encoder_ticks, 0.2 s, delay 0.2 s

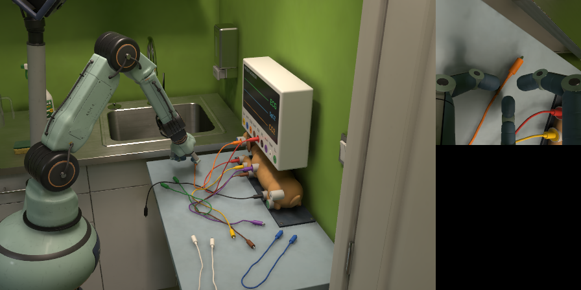R joints -29 27 118 109 14 -75, 440 334 50, 33 50 -80, 94 -13 30, 25, tips 0 -21 133, 18 10 132, -17 10 132. Torso joints 282. Camera 130 -1302 887, 23 88 -43, 97 -25 -1
1718,2355,3393,3284,2205,1199,25,0,-21,133,18,10,132,-17,10,132,282

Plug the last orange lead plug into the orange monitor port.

1714,2413,3321,3231,2199,1256,25,0,-20,132,18,10,133,-18,10,132,282
